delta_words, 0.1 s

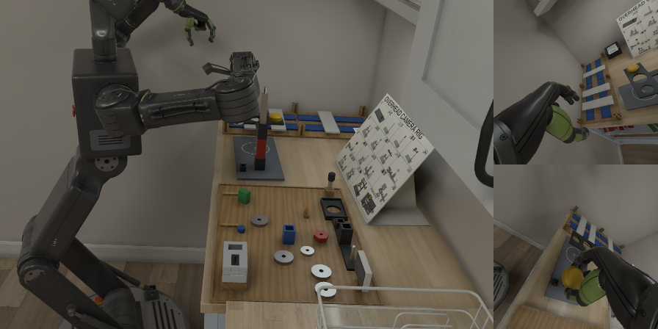R 3 568 1424, 0 100 -3, 9 3 100, 42, tips 15 18 124, 24 76 125, 6 76 125, -10 43 56, -22 42 51. L -146 420 1789, 16 99 7, -92 17 -35, 60, tips 15 -10 124, 24 -84 126, 6 -85 126, -10 -40 66, -21 -39 59. Base. Camera 1667, 3 46 89, 100 -5 0

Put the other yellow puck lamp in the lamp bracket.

R away 54 ccw 4 close 15t502528492i499485497m499485496r500500500l501499501 L right 0 tipaway 0 close 1t500500500i500500500m500499500r500500500l500500499 B500500500
